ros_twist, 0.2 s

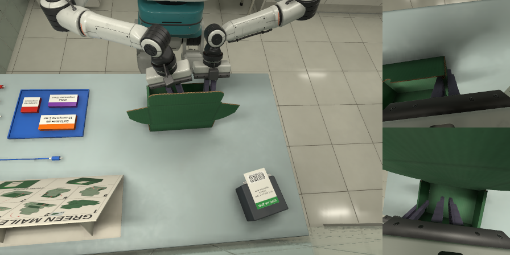R 533 14 105, 15 27 -95, 5 -96 -26, 14. L 481 131 22, 42 2 -91, -4 100 0, 9. Base. Camera 923 -36 781, -40 11 -91, 7 99 9

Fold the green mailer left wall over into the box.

right_twist: {linear: {x: -0.007, y: 0.223, z: -0.002}, angular: {x: 0.37, y: 0.39, z: 0.09}}
right_gripper: {position: 0.010}
left_twist: {linear: {x: 0.000, y: 0.000, z: 0.000}, angular: {x: 0.00, y: 0.00, z: 0.00}}
left_gripper: {position: 0.006}
cmd_vel: {linear: {x: 0.000, y: 0.000}, angular: {z: 0.00}}
